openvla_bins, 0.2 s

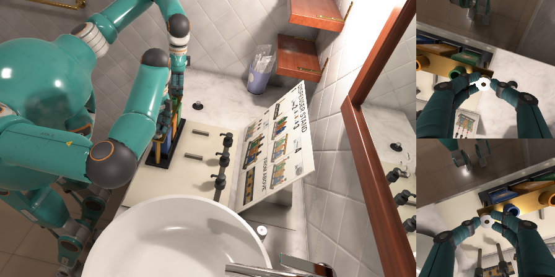R -153 -20 903, -10 71 69, 44 -59 67, 17, tips 0 -17 146, 12 16 146, -12 18 147. L -112 -176 1083, -9 75 66, -8 -66 75, 14, tips 0 15 144, 12 -16 146, -12 -17 146. Base. Camera 773, 12 -73 -68

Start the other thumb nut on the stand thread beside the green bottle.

127 128 129 117 190 183 3 128 128 128 128 128 128 128 128 128 129 128 128 118 186 182 0 128 134 133 128 123 131 128 122 132 128 128 128
